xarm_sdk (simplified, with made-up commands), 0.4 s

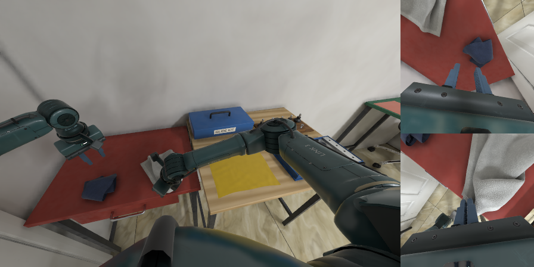R 412 64 862, 26 32 -91, 76 -64 0, 4. L 512 288 985, 15 9 -98, -64 77 -3, 34. Base. Camera 112 -19 1380, 74 -17 -65, -22 -98 0
right.set_servo_cartesian([411.9, 64.3, 862.3, -179.7, -24.3, 49.8])
right.set_gripper_position(28)
left.set_servo_cartesian([511.7, 287.6, 985.4, -178.4, 10.3, -139.9])
left.set_gripper_position(265)
base.move(0.0, 0.0, 0.0)

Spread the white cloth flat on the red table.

right.set_servo_cartesian([411.8, 64.2, 862.3, -179.7, -24.4, 49.9])
right.set_gripper_position(13)
left.set_servo_cartesian([544.7, 238.2, 931.9, -179.2, 5.6, -145.5])
base.move(0.0, 0.1, 0.0)
